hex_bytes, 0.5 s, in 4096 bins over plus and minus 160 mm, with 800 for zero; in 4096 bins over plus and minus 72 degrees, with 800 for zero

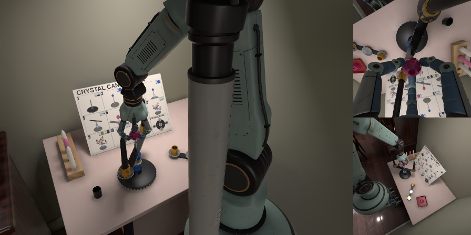R -116 541 622, -2 100 10, -95 -5 32, 36, tips 0 -26 146, 22 13 146, -23 13 146. Base. Camera 769, 4 59 80, 100 -7 0

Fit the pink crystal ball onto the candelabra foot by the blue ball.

8037EE87C80C819802DA6800800800800800800800800800800800800
